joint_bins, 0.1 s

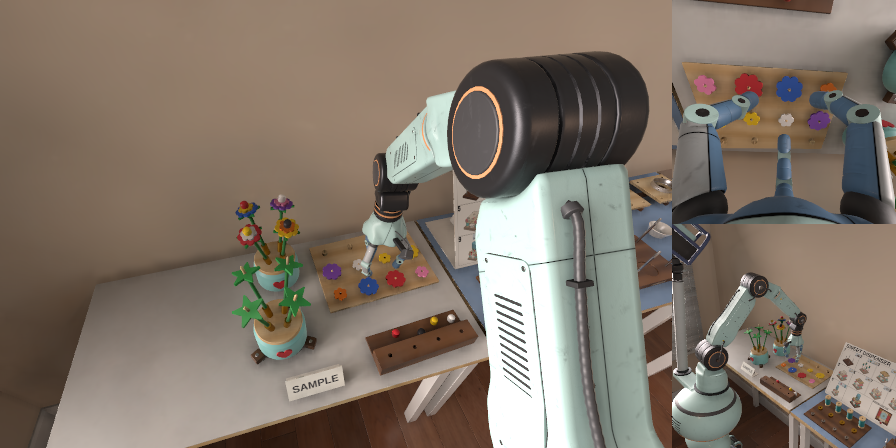R joints 6 28 102 5 45 -75, 470 -41 925, -5 5 -100, 42 91 3, 66, tips 0 -41 147, 35 21 147, -36 21 146. Torso joints 281. Base. Head -16 46. Camera 50 188 1533, 67 -19 -72, -28 -96 0

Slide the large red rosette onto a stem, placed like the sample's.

133 134 129 126 119 124 119 128 128 128 128 128 128 128 128 128 128 128 128 128 128 128
